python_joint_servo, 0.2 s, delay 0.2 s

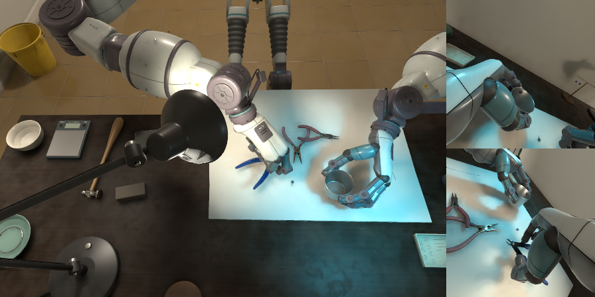R joints 117 42 -89 111 61 -55 34, 741 -9 37, 3 2 -100, 74 67 3, 19, tips 24 30 133, 25 85 136, 8 55 79. L joints 104 63 -86 112 14 -24 140, 817 157 68, 33 -83 -45, -93 -37 0, 54, tips 22 -20 153, 30 -94 154, 6 -95 153. Torso joints 276. Camera 1100 -86 741, -50 -5 -87, -3 100 -5
right.servo_j([2.050, 0.736, -1.548, 1.945, 1.066, -0.952, 0.602])
right.gripper.move(0.019)
right.move_thumb(0.024, 0.030, 0.133)
right.move_index(0.025, 0.085, 0.136)
right.move_middle(0.008, 0.055, 0.079)
left.servo_j([1.818, 1.093, -1.500, 1.961, 0.237, -0.420, 2.447])
left.gripper.move(0.054)
left.move_thumb(0.022, -0.020, 0.153)
left.move_index(0.030, -0.094, 0.154)
left.move_middle(0.006, -0.095, 0.153)
torso.move(0.276)

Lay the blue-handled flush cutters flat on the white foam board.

right.servo_j([2.051, 0.757, -1.544, 1.895, 1.344, -0.859, 0.160])
right.gripper.move(0.005)
right.move_thumb(0.024, 0.033, 0.132)
right.move_index(0.026, 0.081, 0.134)
left.gripper.move(0.039)
left.move_thumb(0.022, -0.029, 0.152)
left.move_index(0.030, -0.086, 0.153)
left.move_middle(0.006, -0.093, 0.153)
